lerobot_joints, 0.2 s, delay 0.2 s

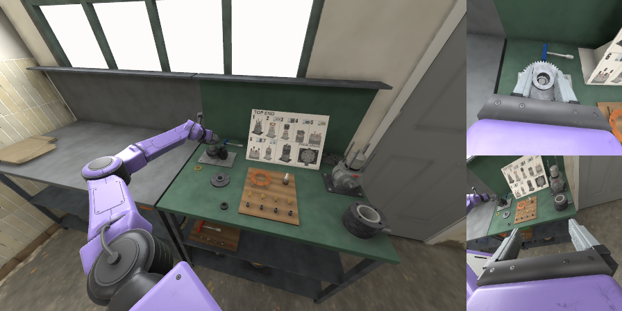R joints 145 111 96 139 97 95 -10, 315 -277 397, 66 56 -50, 53 -82 -21, 94. L joints 100 89 78 83 58 43 15, 587 669 157, 74 31 -59, 38 -92 0, 43. Torso joints 679. Head 43 38. Camera 114 60 608, 58 54 -61, 68 -73 0
{"right_j1.pos": 145.4, "right_j2.pos": 110.9, "right_j3.pos": 96.5, "right_j4.pos": 139.4, "right_j5.pos": 97.0, "right_j6.pos": 95.5, "right_j7.pos": -10.1, "right_grip.pos": 100, "left_j1.pos": 99.7, "left_j2.pos": 89.3, "left_j3.pos": 78.2, "left_j4.pos": 82.5, "left_j5.pos": 58.3, "left_j6.pos": 43.1, "left_j7.pos": 15.1, "left_grip.pos": 46, "t1.pos": 678.6, "pan.pos": 42.9, "tilt.pos": 37.5}

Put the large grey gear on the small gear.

{"right_j1.pos": 145.4, "right_j2.pos": 111.1, "right_j3.pos": 96.5, "right_j4.pos": 139.4, "right_j5.pos": 97.0, "right_j6.pos": 95.6, "right_j7.pos": -10.3, "right_grip.pos": 100, "left_j1.pos": 97.0, "left_j2.pos": 88.8, "left_j3.pos": 75.1, "left_j4.pos": 82.1, "left_j5.pos": 57.3, "left_j6.pos": 36.9, "left_j7.pos": 21.2, "left_grip.pos": 29, "t1.pos": 678.7, "pan.pos": 42.8, "tilt.pos": 37.5}
